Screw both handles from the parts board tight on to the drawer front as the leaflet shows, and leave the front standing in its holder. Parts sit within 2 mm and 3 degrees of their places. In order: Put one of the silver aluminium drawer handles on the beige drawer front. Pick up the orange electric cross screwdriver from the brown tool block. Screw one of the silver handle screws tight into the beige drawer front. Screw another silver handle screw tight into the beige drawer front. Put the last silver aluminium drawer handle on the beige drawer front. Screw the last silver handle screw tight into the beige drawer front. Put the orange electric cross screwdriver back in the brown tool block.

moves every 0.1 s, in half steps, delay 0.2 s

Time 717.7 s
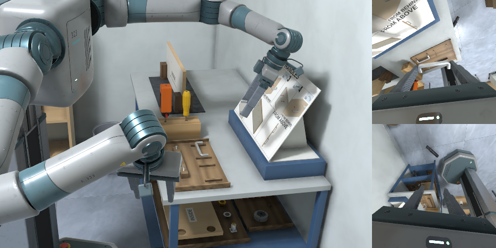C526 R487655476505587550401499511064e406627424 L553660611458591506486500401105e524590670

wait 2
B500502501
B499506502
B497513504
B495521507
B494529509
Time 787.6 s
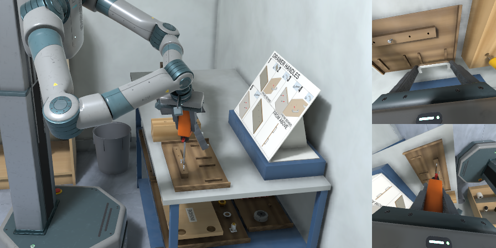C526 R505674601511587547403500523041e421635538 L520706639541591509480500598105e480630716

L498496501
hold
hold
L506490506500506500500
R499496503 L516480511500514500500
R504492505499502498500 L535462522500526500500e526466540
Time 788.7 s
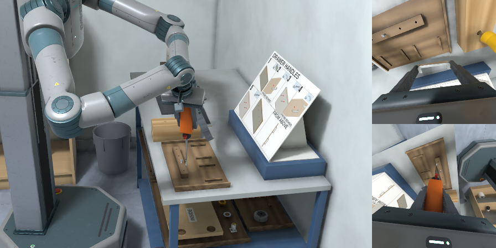C526 R508671603515588545404503526041e425635540 L529697644542591499505498600105e487620730

R595474570474530464500 L540440563504562501500
R587476572472530461500 L529446564504562501500
R570482572470528459500 L518452568504560501500
R551486572471526457500 L510458568506562500500e503460594
R529490568471524457500 L503464573507562502500e500462589
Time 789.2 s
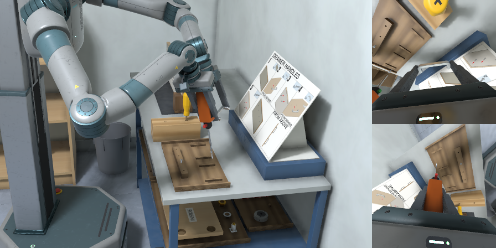C526 R527667616542588522414531542041e440642553 L539684657537591483549496587105e491610752

R507496567473520456500 L495470575507562502500e495466588
R486502566474518458500 L490474577507562502500
R468508563476514459500 L484480579507562502500
R453510562477510461500 L479484578507562502500
R442514559479508463500 L478488581507562502500
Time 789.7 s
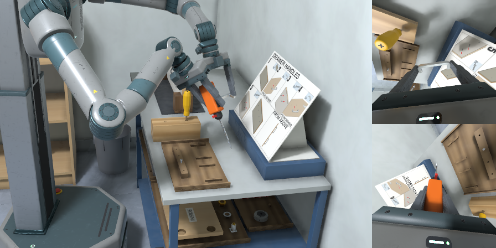C526 R531667630569572496437564544041e445653567 L539677672526593473583493556105e490603771

R431516560480506464500 L474492580507562502500
R421518560482504464500 L474494582507562502500
R412520560482502466500 L472498583508562504500
R406522560482500466500 L472500583508562504500
R400524562484498465500e418578557 L472502581506562504500e484498541
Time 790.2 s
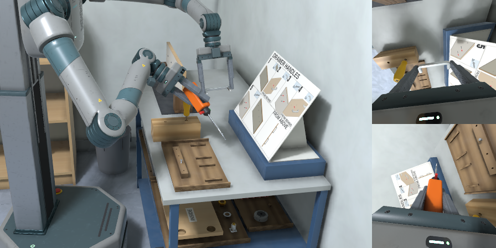C526 R518671643586549483459584535041e438667578 L535675689512594469599492512105e486601786

R395524564485496467500e385588561 L474506582506562504500e485498537
R391526565487494466500e379578554 L476508581504562505500
R388524568487492468500e397558544 L477510583504562505500
R387524573487490468500e416540534 L477514585502562508500
R388526575490488470500e430532531 L478516587501562508500
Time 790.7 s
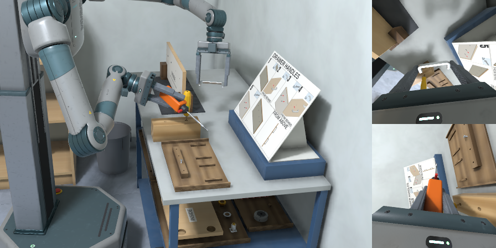C526 R494678658596522482483596524041e417684589 L529677709493596471593496462105e482601795

R390526580491484471500e440526530 L476518592499562509500
R393524584494480475500e447524530 L471518598497562509500
R396522593496476476500e457520531 L462518603497562509500
R402520598499472477500e466516532 L454518610497562511500
R409518608502468480500e480514534 L446518617497560509500
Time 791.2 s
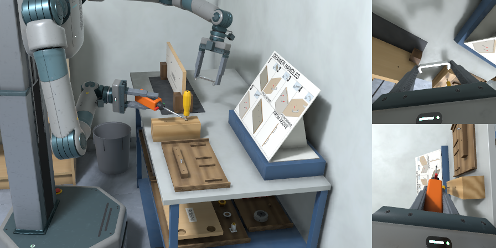C526 R473683673600503491499599517041e404690596 L525681727476594477570500428105e479604801

R419514617505464482500e494512538 L442516618495560510500
R432510627508458487500e509508539 L439516609495554510500
R446506636511452490500e526504540 L440514593496548508500
R462500641516448492500e545500540 L446512566498534507500
R477494642520446496500e562496541 L455508542499522504500
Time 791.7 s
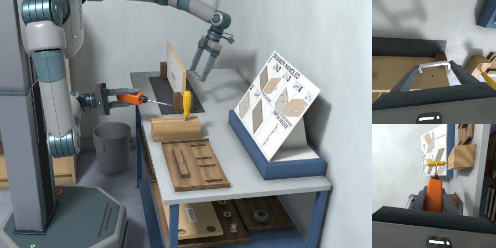C526 R455687698598488516508597521041e402692604 L513685751462592487533500406105e472605811

R491486640523446499500e575492543 L468504519
R504484633524448503500e583488542 L481500506
R513482618522454503500e583484540 L489498497500502500500
R521484596518462505500e574482534
R526486565514474504500
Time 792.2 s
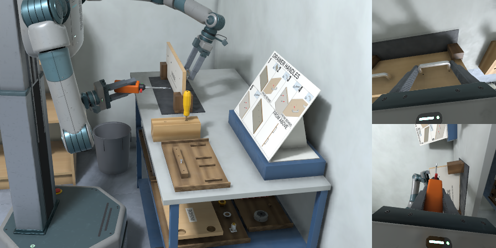C526 R451686728585481549499593538041e415691614 L506687758458591491520500402105e469606815

R526490540509484501500
R521494518504492501500
R515494506
R509496501
R504496499
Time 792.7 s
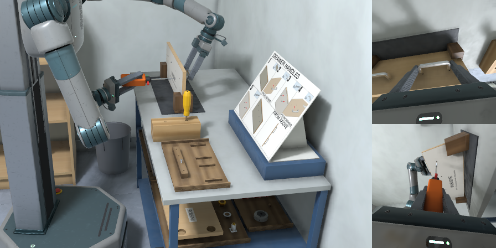C526 R455684740577478560491589544041e423689617 L505687758458591491520500402105e468605815

hold
hold
hold
hold
R499496496 L499498496
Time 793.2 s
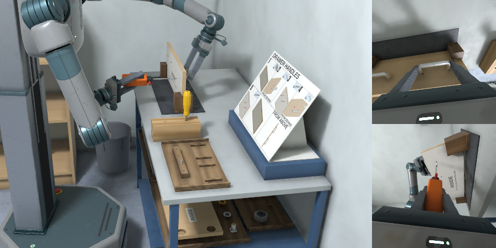C526 R456684740577478560491589544042e424689617 L505687758459591491520500402105e468605815

R500498494 L498498494
hold
hold
hold
hold
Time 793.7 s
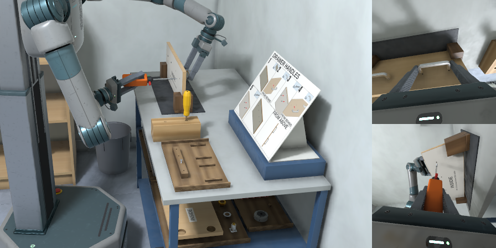C526 R457684739577478560491589544042e424689617 L505687757458591491520500402105e469606815

hold
hold
hold
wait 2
R501496497
R506496498 L495498497
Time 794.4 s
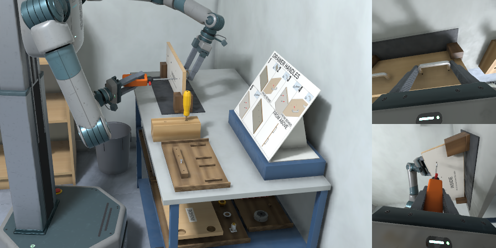C526 R457684739577478560491589544042e424689617 L505687757458591491520500402105e469606815

R512496498 L490498495
R516496499 L487498494
R515496499 L485496494498500501500
R513496500 L484496495499500503500
L486496496
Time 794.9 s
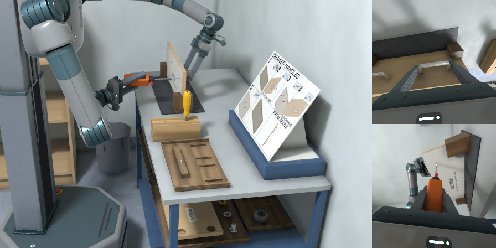C526 R459684739577478560491589544042e425688617 L504687757459591491520500402105e468606815

L488498496
hold
L493498498
hold
hold
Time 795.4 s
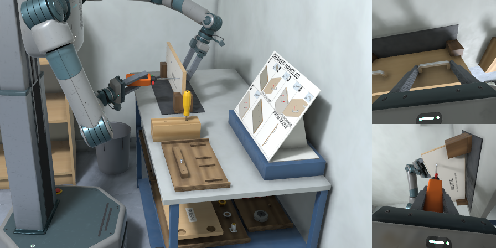C526 R460684740577478560491589544042e426688617 L502687756458590491520499402105e468606816

L495498497
hold
hold
R496498499
hold
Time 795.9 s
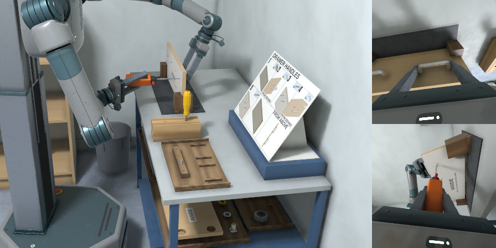C526 R460684740577478560491589544041e426688617 L502687756458590491520499402105e467606816

hold
hold
R502496499499502498500
R506498500
R511498503501502497500
R516498503
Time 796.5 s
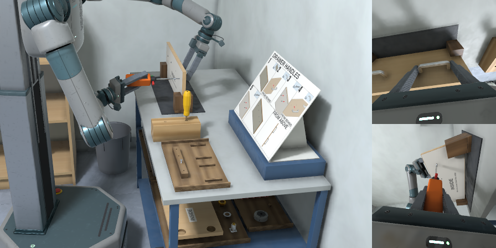C526 R461684740577478560492589544041e425688617 L502687756458590491520499402105e467606816

R516496503
R513496502
R509496501 L493498498501502502500
R506496500 L492498496499504503500
Re512494504 L491500497
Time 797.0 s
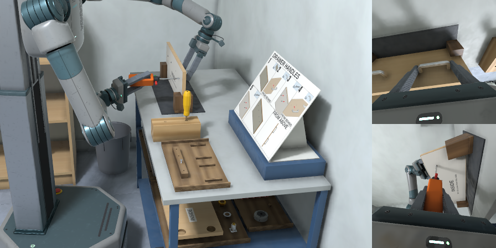C526 R463684741577477559492589545041e427688618 L502687756458590491520500402105e467606816

L491500497499506503500
hold
hold
hold
hold
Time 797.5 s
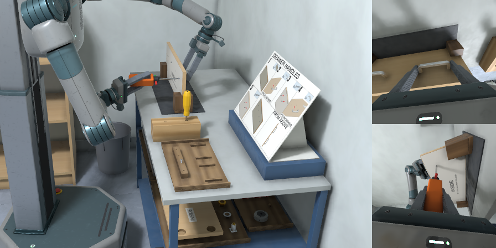C526 R463684741577477559492589545041e427687619 L502687756458590491519499402105e468606816

hold
R506496500
hold
hold
hold
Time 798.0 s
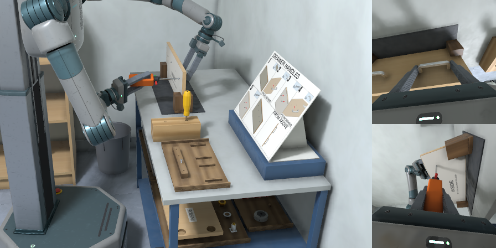C526 R464684741577477559492589545041e427687619 L502687756458590491519499402105e468606816

hold
R506494500
hold
hold
hold
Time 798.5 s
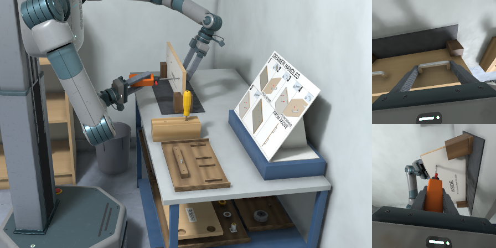C526 R464684741577477559492589545041e427687619 L502687756458590491519499402105e468606816

R506496500
hold
R506496500499500498500
hold
hold
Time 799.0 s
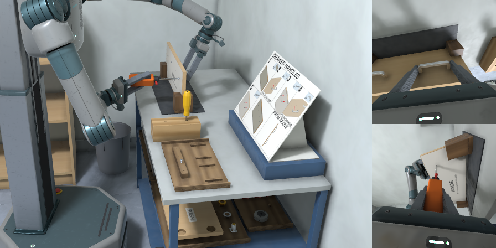C526 R464684741577477559492589545041e427687619 L502687756458590491519499402105e468606816

R508494499
hold
hold
hold
hold
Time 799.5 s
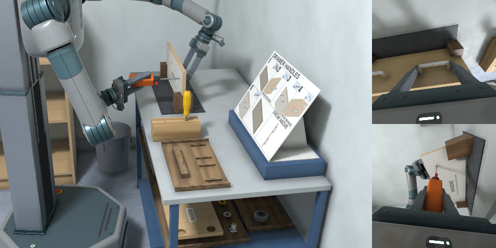C526 R464684741577477559492589544041e427687619 L502687756458590491519499402105e468606816

hold
hold
hold
hold
hold
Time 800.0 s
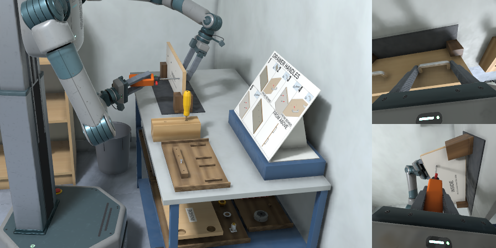C526 R464684741577477559492589544041e427687619 L502687756458590491519499402105e468606816

hold
hold
hold
hold
hold
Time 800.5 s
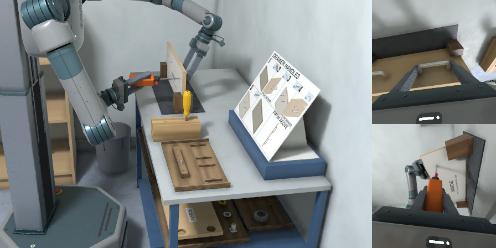C526 R464684741577477559492589544041e427687619 L502687756458590491519499402105e468606816

hold
hold
hold
R507494502
hold
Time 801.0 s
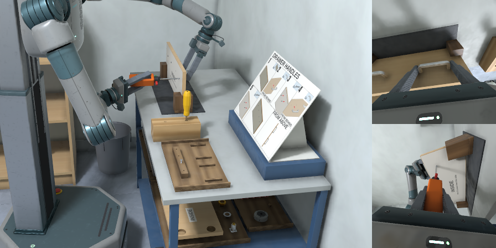C526 R464684741577477559492589544041e428687619 L502687756458590491519499402105e468606816

hold
hold
hold
R508494499 L488500496
R511494501
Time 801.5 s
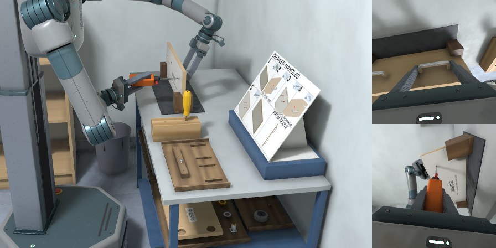C526 R464684741578477559493589544041e427687619 L502687757458590491519499402105e468606816

L486500496499506504500
hold
R513494500
L485500494
R513494500
